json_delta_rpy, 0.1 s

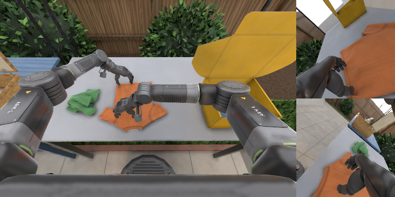R 354 120 57, 1 0 -100, 5 100 0, 65, tips 15 9 125, 21 93 126, 4 85 125, -12 87 122, -28 84 109. L 598 156 50, 0 0 -100, -19 98 0, 63, tips 15 -9 125, 21 -90 126, 4 -85 125, -13 -85 122, -28 -86 109. Base. Head 0 54. Camera 74 1 631, 57 0 -82, 0 -100 0

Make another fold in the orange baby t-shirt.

{"right": {"position": {"x": 4.3, "y": 14.1, "z": 1.2}, "rotation": {"roll": 0.0, "pitch": 0.0, "yaw": -0.8}, "grip": 0.50, "thumb": {"thumb_x": -0.2, "thumb_y": 3.1, "thumb_z": 0.1}, "index": {"index_x": -0.1, "index_y": -4.6, "index_z": 0.0}, "middle": {"middle_x": 0.0, "middle_y": -3.5, "middle_z": 0.0}, "ring": {"ring_x": 0.0, "ring_y": -4.6, "ring_z": 0.0}, "little": {"little_x": 0.2, "little_y": -2.8, "little_z": 0.2}}, "left": {"position": {"x": 0.2, "y": 6.8, "z": 1.5}, "rotation": {"roll": 0.0, "pitch": 0.0, "yaw": 0.5}, "grip": 0.48, "thumb": {"thumb_x": -0.1, "thumb_y": -2.7, "thumb_z": 0.1}, "index": {"index_x": 0.3, "index_y": 3.8, "index_z": 0.1}, "middle": {"middle_x": 0.0, "middle_y": 4.0, "middle_z": 0.0}, "ring": {"ring_x": 0.0, "ring_y": 4.3, "ring_z": 0.0}, "little": {"little_x": 0.0, "little_y": 3.3, "little_z": 0.0}}}
